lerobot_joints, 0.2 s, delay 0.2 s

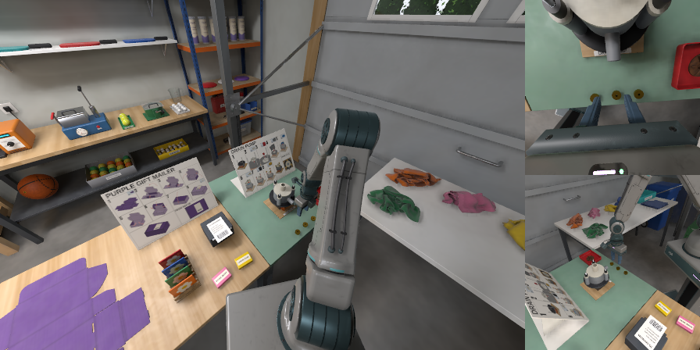R joints 25 38 5 118 -7 24 -43, 474 -154 105, 0 0 -100, 47 -88 0, 42. Torso joints 604. Base. Camera 5 135 822, 72 -13 -68, -18 -98 0
{"j1.pos": 24.6, "j2.pos": 38.0, "j3.pos": 5.0, "j4.pos": 117.8, "j5.pos": -7.1, "j6.pos": 24.5, "j7.pos": -42.5, "grip.pos": 38, "t1.pos": 604.4, "forward.pos": 0.0, "left.pos": 0.0, "turn_left.pos": 0.0}

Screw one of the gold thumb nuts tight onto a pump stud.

{"j1.pos": 27.1, "j2.pos": 44.6, "j3.pos": 3.6, "j4.pos": 118.9, "j5.pos": -8.7, "j6.pos": 16.7, "j7.pos": -44.5, "grip.pos": 38, "t1.pos": 604.5, "forward.pos": 0.0, "left.pos": 0.0, "turn_left.pos": 0.0}
